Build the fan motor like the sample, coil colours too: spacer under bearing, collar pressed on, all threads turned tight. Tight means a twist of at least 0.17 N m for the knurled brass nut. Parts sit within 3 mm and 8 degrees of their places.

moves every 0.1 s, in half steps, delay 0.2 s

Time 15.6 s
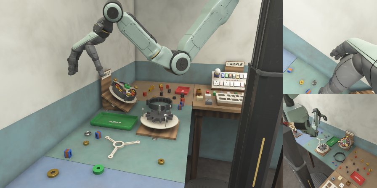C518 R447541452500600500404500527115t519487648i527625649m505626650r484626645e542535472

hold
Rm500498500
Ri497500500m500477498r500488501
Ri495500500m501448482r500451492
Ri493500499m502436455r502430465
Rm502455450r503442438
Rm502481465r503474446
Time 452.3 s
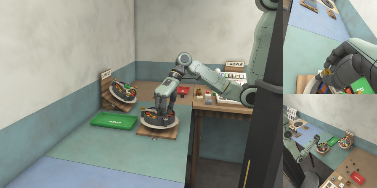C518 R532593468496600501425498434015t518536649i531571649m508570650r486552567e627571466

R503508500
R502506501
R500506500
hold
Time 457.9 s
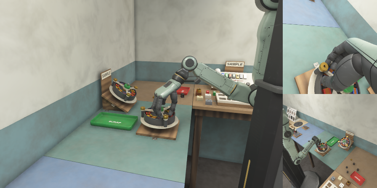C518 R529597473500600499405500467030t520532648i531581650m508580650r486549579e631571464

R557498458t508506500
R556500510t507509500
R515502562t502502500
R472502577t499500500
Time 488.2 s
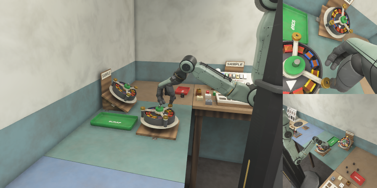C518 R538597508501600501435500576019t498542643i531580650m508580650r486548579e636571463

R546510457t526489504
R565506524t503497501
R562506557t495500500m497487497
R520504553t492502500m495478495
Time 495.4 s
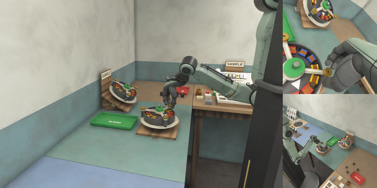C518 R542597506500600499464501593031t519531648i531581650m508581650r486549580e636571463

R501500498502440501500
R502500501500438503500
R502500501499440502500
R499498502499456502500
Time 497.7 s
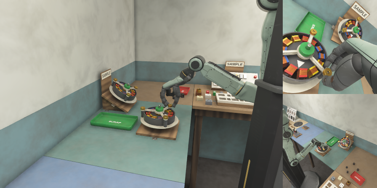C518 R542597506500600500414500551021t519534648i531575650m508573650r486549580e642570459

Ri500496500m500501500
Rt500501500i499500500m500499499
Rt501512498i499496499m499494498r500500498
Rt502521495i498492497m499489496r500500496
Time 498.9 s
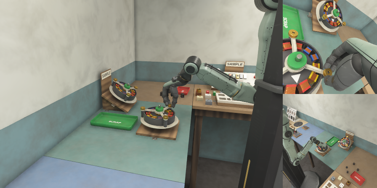C518 R542597506499600500459500591014t516537648i531569649m509571650r486550571e637571463

Rt508520494r500501497
R500498500500500500500t509523492i497491496m499486493r500501498
Rt509526491i497490496m499484492r500501499
hold
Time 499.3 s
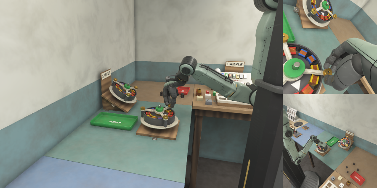C518 R542597506500600500467500594013t516537648i531568649m508570650r486551568e635571463

hold
hold
Rt510526491
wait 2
Rt507517494i498493497m500490495
Rt501504499i500498499m500497499
Rt499500500i500501500m500501500
Rt500499500
Ri500501500m500501500
Rt501500500i500501500
Rt501497500i500504500m500503500
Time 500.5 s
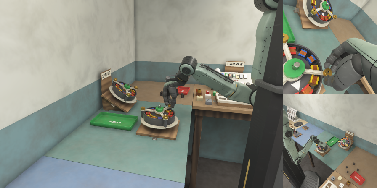C518 R542597506500600500467500594017t516535648i531571649m507572650r486551567e635571463

Rt502494500i500509500m500510499r500498504
Ri499510500r500497507
Rt502498501i500506501m501505500r500497508
Rt501501501i500502501r500499507
Rr500500505
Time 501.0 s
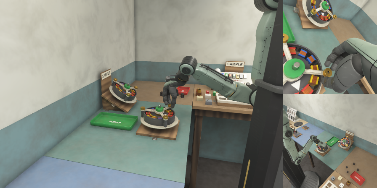C518 R542597506500600500467500595032t518530648i531580649m507581649r486549573e635571464

R502498501500496500500t501502500
R502498501500482500500
R503498500500468500500r500500501
R501498498500452500500
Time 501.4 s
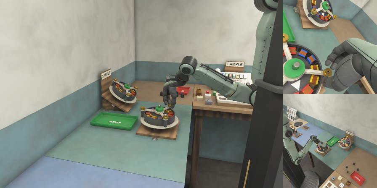C518 R542596506500600500464500593031t519531649i531581650m508581650r486548579e636571463

R500500510500450500500
R494500544499470502500
R481500554
R457500510
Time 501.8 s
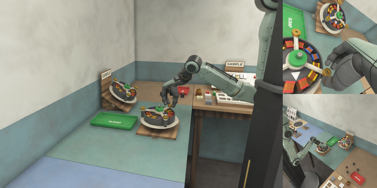C518 R542596507501600500438500579030t519532649i531581650m508581650r486548580e640570461

R448498460t503510499
R479498439t512512500
R511498433t524513501
R528504433t527513501
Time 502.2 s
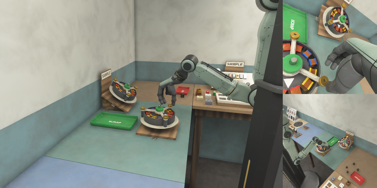C518 R537596509501600500435501576037t496525646i531581650m508581650r486548580e636571463

R543502457t507503500
R561502512t498497500
R570504554t495495501m498491498
R545506572t496497500i499496499m493486496
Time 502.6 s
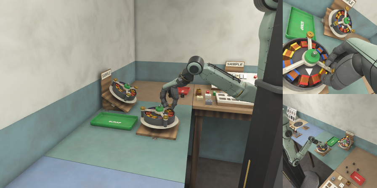C518 R542596497499600500434499575032t524536648i531583651m511591652r486548580e647569461

R502504567m495478494
R474508561i495488498m499493498
R450502545i499496499m501501501
R437500497i500500501m501504502
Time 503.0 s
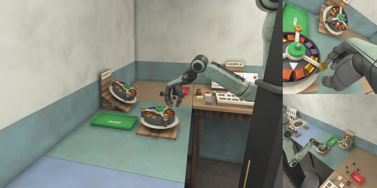C518 R546596511499600499434500576028t520532648i531581650m507577648r486548580e641570460

R441498452i500502500
R480498434t508497501
R515496428t519495504i500501500
R532502422t526487507
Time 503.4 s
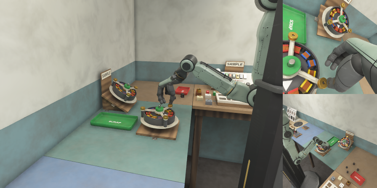C518 R536596510501600500435500576022t498539644i530580650m508580650r486548580e635571463

R539508426t527477510
R555512487t515485504
R573508546t500498500m499491498
R551508572t495502499m497487497
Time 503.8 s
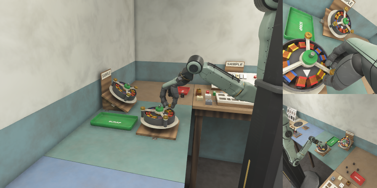C518 R542595497499600501434499575036t524530650i530581650m510590652r486548580e646570461

R510516566t494503499m495482497
R484514571i496499500m497486497
R462516559i497502501m499498500
R441502511i499500500m500504501
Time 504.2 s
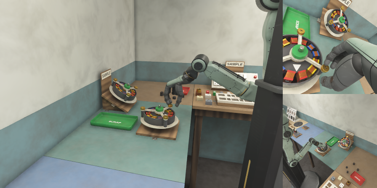C518 R546595509499600500434499575029t520531649i531580650m509578649r486548580e642570459

R437498457
R471498433i501500500
R509498426t517496503m500501500
R530498422t522488506
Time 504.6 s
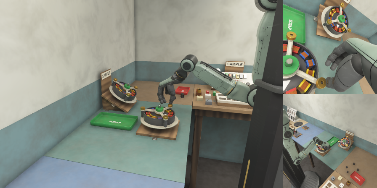C518 R536596511501600500435500576023t500538644i530580650m508580650r486548580e635571463

R538504421t525478509
R553512467t524474508
R570510534t505494501
R551512559t497501500m498486498
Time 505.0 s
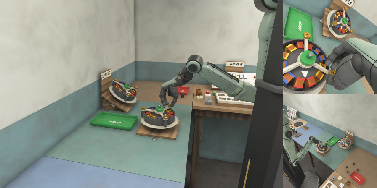C518 R542595498499600501434498576035t521532649i531581650m509591651r486548580e645570461

R502518547t493504499m497482497
R479516534500498493500m499485497
R479516514500484493500i496503501m499494499
R484506498500468497500m500503501
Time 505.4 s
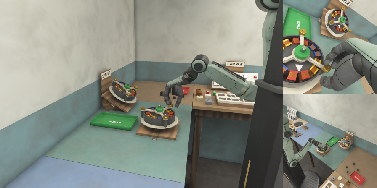C518 R545595506498600500433499574029t521531649i532579650m508579649r486548580e643570459

R493498492500456500500m500505501
R500496493502464501500i501500500m501505501
R501498498500484503500
R499500502499496502500
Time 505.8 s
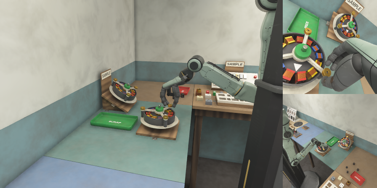C518 R542597506500600500416500555029t520531649i530581650m508579650r486548580e642570459

hold
hold
hold
R501500498
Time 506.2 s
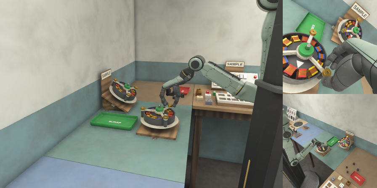C518 R542597506500600500414500551030t520531649i531581650m508581650r486548580e642570459

R502502497
hold
hold
Ri500499500m500499500
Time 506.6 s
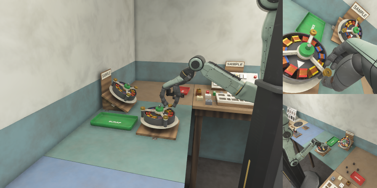C518 R542597506500600500414500551030t520531649i531581650m508581650r486548580e643570458

Rt500504500i500495500m500496500
Rt500505500i500494500m500495500
Ri500494500m500495500
Rt500504500i500494500m500495500
Rt500499500i500494500m500495500
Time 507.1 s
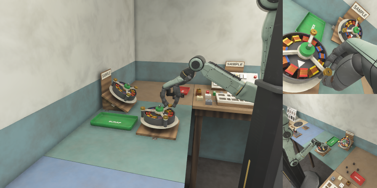C518 R542597506500600500414500551022t520535649i531575650m508577650r486548580e643570458

Ri500493500m500495500
Rt500507498i499496498m499497498
Rt501519495i498491496m499492496r500500497
Rt503529490i497487494m499488494r500500496
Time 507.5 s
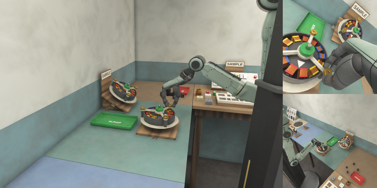C518 R542597506500600500414500551018t520534649i532570651m508572651r486548580e643570458

Rt503525491i497488495m500489495
R499498502500516500500t503525492i497487495m500488495r500500496
R499498502500540500500i497486495
R499498502501554498500t504528490i497485495m499486494r500500497
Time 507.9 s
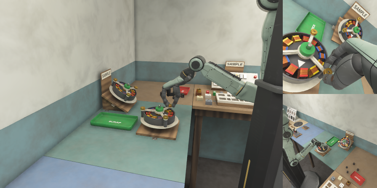C518 R542597506500600500415500553013t519538648i531570650m508572649r486548576e643570459

R500500503501562498500t506529489r500501497
R503500502500566500500i497487495m498485493r500501497
R503500502500566500500t511529490r500501497
R505498504501546498500t514529490m498482492r500501497
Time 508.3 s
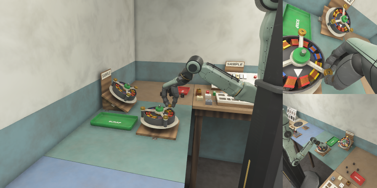C518 R542597505500600500443500582013t513538648i531567650m509574650r486549571e639570462

R506498505500520497500
Ri498491496m499481491r500502498
hold
hold
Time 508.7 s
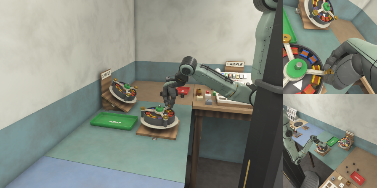C518 R541597505500600500466500594012t517539648i530566649m507575651r486550568e635571463

hold
R500500500500500500500
Rt505528489i497489495m500484492
hold
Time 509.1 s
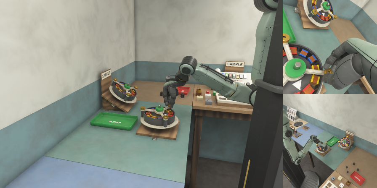C518 R542597506500600500467500594012t519539648i531567649m507573650r486552567e635571464

hold
Rt505527490i498489496m500485493
Rt502513496i499495498m500492497
Rt500499500i499500500m500499500
Ri499501500m500501500
Ri500501500
Rt501500500i500501500m500501500
